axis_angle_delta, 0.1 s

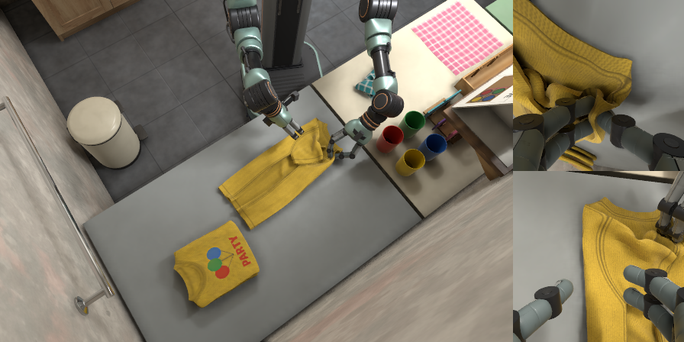R 575 -124 95, 0 43 -90, 87 45 21, 46, tips 0 -32 146, 12 31 147, -12 31 147. L 668 13 33, 30 -59 -75, 65 70 -29, 0, tips 0 7 142, 12 -10 146, -12 -10 146. Base. Camera 1089 -318 1197, -33 6 -94, 14 99 1

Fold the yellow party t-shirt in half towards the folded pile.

right position: 0.0 0.0 0.0; rotation: -0.16 0.98 0.09 0.1; gripper: 4.7; thumb: 0.0 -0.1 0.0; index: 0.0 0.0 0.0; middle: 0.0 0.0 0.0
left position: 0.4 -0.4 0.0; rotation: 0.03 0.00 1.00 0.6; thumb: 0.0 -1.8 -1.0; index: 0.0 1.6 -0.7; middle: 0.0 1.7 -0.8
base: -0.4 1.1 -0.7
